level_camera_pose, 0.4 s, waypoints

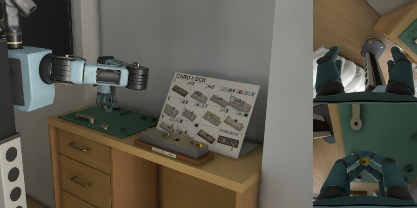R -236 528 1767, -3 100 -1, 62 2 79, 0, tips 19 -6 130, 19 5 130, -19 4 129, -19 -7 130. L -720 356 1912, 0 100 0, 100 0 -8, 112, tips 19 66 131, 19 -66 131, -19 -66 131, -19 66 131. Base. Camera 613, 0 27 96, 100 0 0
R441632692497600499562502579000t500500500i500500500m500500500r500500500 L320589728500600500600500492112t500500500i500500500m500500500r500500500 B500500500

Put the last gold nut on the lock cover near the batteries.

R473630658495600496558506581000t500507497i500487493m500488494r500512494
